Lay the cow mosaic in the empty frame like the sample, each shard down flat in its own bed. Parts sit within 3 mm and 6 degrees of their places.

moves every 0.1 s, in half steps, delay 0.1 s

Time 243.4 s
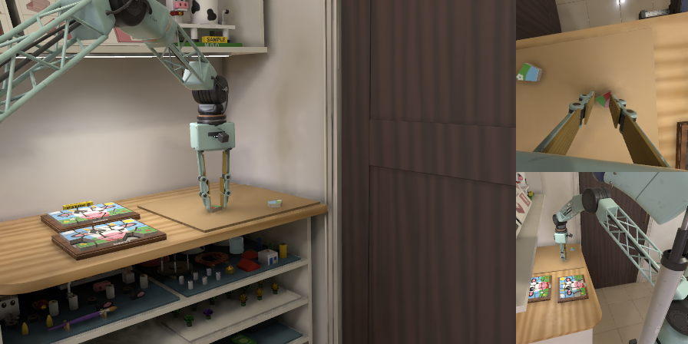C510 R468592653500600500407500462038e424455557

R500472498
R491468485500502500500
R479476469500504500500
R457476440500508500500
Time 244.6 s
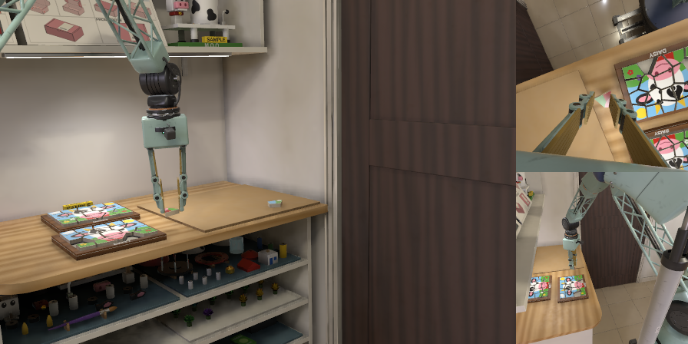C510 R435583603501600503401502485038e405413529

R427504395494516503500
R436510408494512503500
R448514424494510503500
R465512447494506503500
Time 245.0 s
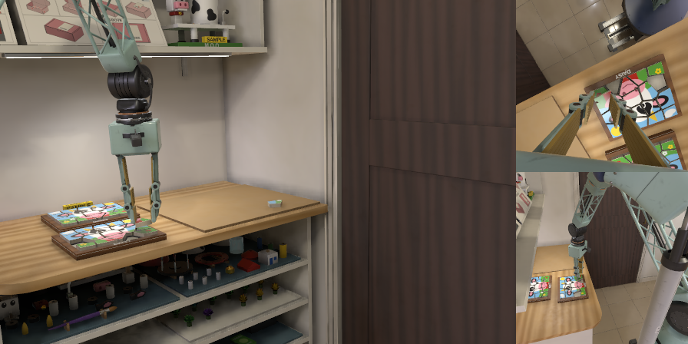C510 R423585586501600502400502494038e398404520

R479508469494504503500
R492504487
hold
hold
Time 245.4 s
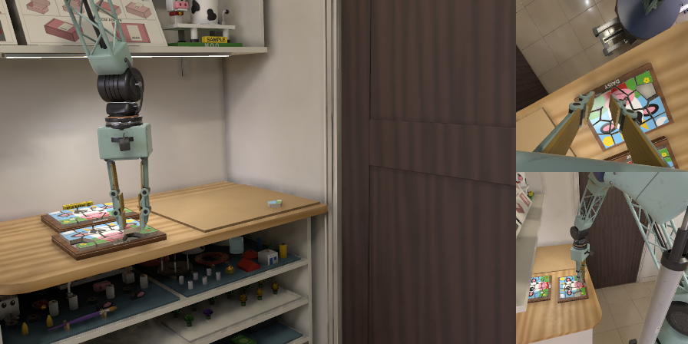C510 R420586582500600500400500495038e397404519

hold
hold
R500508500
R500514500
R500518500
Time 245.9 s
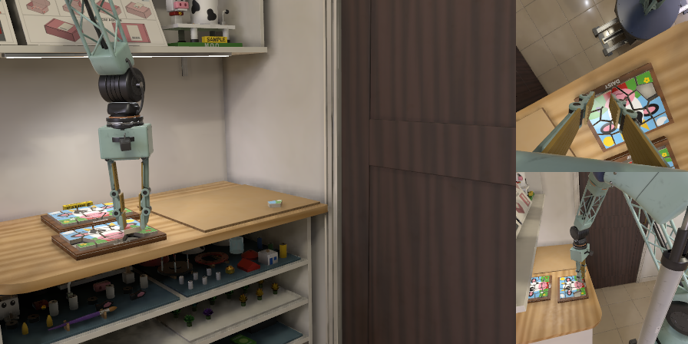C510 R420587582500600500400500495038e398405521

R500516500
R500512500
R500508500
hold
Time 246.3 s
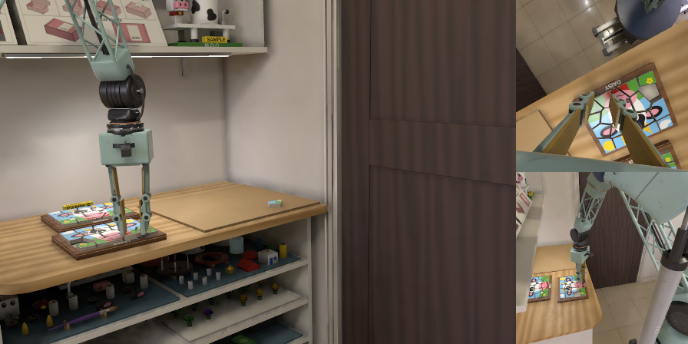C510 R420590582500600500400500495038e398406522

hold
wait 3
R500500500500500500510
R500500500500500500506
hold
